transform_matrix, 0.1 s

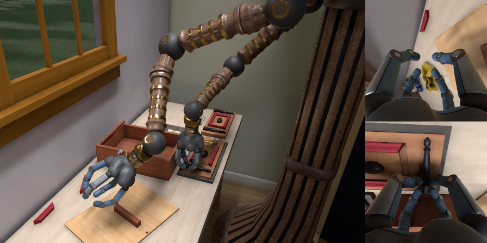R 383 264 44, 2 -1 -100, 53 85 1, 30, tips 0 -24 177, 23 1 178, 2 26 178, -28 -3 178. L 518 733 146, 52 59 -62, 19 -79 -59, 50, tips 0 35 179, 35 0 178, 0 -34 179, -34 0 179. Base. Camera -123 1291 867, 42 -78 -46, -87 -49 5
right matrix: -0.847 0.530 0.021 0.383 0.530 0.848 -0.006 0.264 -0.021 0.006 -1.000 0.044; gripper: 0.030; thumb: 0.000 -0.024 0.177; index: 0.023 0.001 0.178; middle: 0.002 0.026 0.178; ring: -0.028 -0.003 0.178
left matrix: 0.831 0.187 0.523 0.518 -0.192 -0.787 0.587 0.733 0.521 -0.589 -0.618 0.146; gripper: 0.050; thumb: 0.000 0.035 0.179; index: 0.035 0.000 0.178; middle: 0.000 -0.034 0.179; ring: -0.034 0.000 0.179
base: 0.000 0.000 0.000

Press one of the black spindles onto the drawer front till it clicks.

right matrix: -0.847 0.531 0.021 0.383 0.531 0.848 -0.005 0.264 -0.021 0.007 -1.000 0.043; thumb: 0.000 -0.025 0.177; index: 0.024 0.001 0.178; middle: 0.002 0.027 0.178; ring: -0.029 -0.003 0.178
left matrix: 0.831 0.187 0.523 0.518 -0.192 -0.786 0.587 0.733 0.521 -0.589 -0.618 0.146; middle: 0.000 -0.035 0.178; ring: -0.035 0.000 0.178
